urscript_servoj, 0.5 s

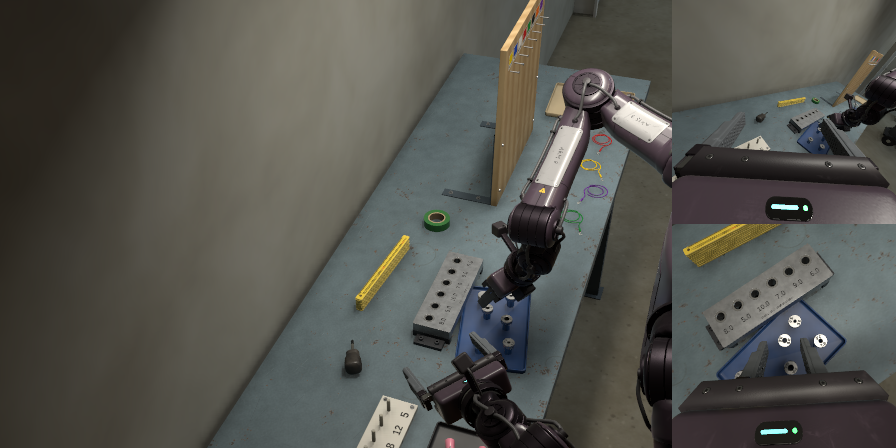R joints 99 36 -119 123 -79 -33 28, 437 -195 79, 43 -24 -87, -49 -87 0, 46. L joints -16 32 39 141 -70 4 -105, 422 192 291, 66 -70 -27, -67 -71 21, 110. Torso joints 722. Camera 131 1133 1354, 34 -70 -62, -92 -40 -6
servoj([1.7291, 0.6265, -2.0811, 2.1497, -1.3855, -0.5786, 0.4952]) # right
rq_move(149) # right
servoj([-0.2865, 0.5643, 0.6746, 2.4668, -1.2134, 0.0749, -1.8359]) # left
rq_move(0) # left
set_torso([0.722])

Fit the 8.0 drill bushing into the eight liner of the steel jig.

servoj([1.6925, 0.6123, -2.1640, 2.0595, -1.2524, -0.6293, 0.4016]) # right
servoj([-0.2897, 0.5617, 0.6743, 2.4662, -1.2127, 0.0748, -1.8408]) # left
set_torso([0.723])
